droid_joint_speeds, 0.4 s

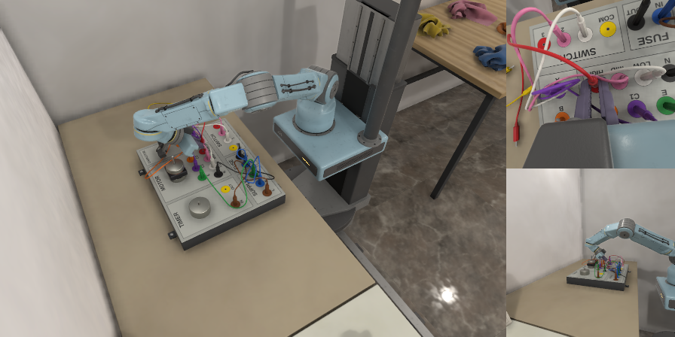R joints -28 60 -55 78 -24 137 97, 535 1 86, -71 1 -70, 0 100 2, 10. Torso joints 428. Base. Camera 797 848 918, -32 -59 -74, -87 49 -2

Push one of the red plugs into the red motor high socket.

[-0.01, 0.03, -0.01, 0.02, 0.05, -0.04, 0.01, 1.00, 0.000, 0.000, 0.000, 0.000]
